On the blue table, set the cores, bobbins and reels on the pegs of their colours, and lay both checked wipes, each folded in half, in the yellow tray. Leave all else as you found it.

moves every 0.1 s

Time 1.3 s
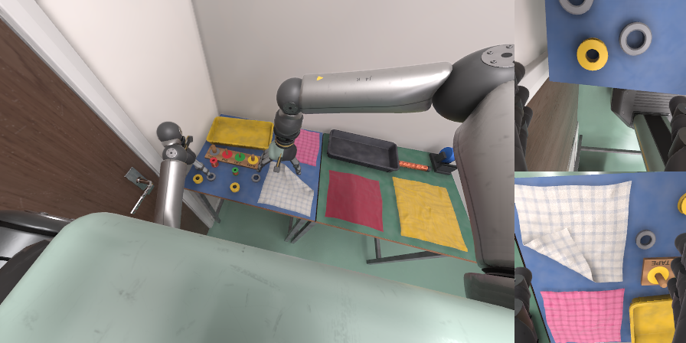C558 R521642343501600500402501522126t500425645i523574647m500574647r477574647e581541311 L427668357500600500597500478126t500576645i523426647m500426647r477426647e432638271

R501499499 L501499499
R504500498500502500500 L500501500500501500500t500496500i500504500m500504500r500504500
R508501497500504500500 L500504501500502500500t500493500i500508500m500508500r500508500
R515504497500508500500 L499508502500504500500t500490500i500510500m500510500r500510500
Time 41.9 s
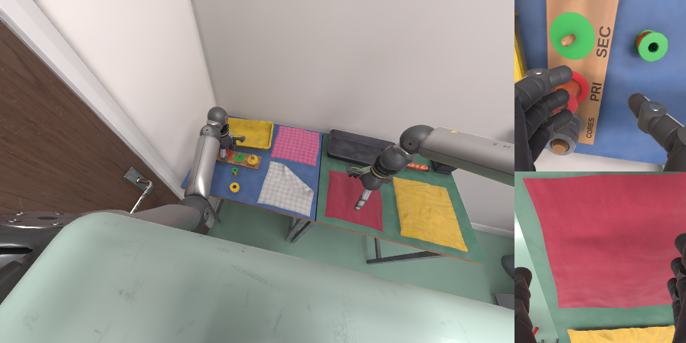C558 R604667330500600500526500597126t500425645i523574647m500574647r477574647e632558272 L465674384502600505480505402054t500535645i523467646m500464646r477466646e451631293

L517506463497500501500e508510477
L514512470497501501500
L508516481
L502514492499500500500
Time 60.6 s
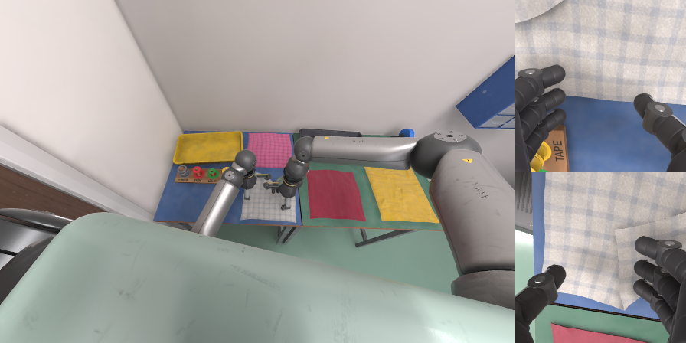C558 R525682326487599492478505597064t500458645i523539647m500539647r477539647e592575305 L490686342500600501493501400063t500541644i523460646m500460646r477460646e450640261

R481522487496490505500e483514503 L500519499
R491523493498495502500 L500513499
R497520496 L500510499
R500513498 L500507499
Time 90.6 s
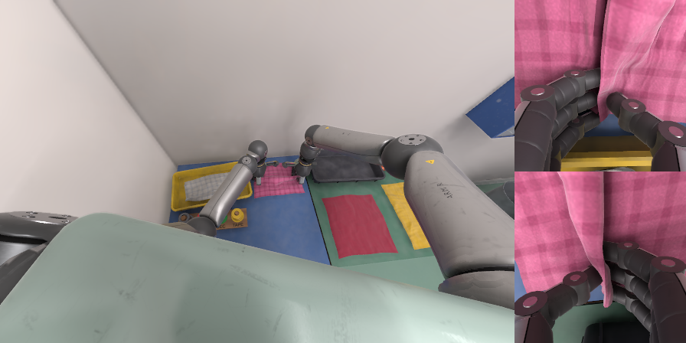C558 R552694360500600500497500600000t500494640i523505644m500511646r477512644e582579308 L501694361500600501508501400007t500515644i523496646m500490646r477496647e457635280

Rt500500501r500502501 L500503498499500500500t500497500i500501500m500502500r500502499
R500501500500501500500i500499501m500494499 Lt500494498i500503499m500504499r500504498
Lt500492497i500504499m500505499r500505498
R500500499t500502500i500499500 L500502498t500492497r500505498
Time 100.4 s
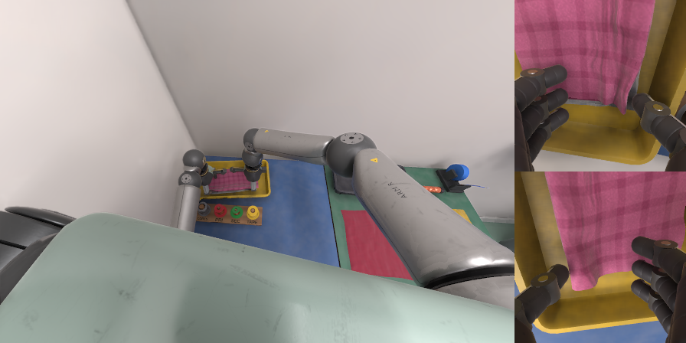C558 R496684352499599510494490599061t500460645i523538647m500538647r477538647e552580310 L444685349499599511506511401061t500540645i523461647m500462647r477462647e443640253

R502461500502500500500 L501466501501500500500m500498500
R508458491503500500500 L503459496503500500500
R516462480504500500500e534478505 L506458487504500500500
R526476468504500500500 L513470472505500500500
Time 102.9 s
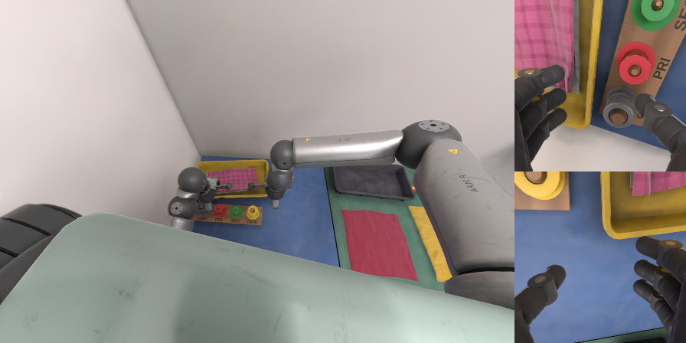C558 R516668328500598521494479597064t500458645i523540647m500539647r477539647e584571310 L455667326500597523506523403063t500541645i523460646m500460647r477460647e436636228

done
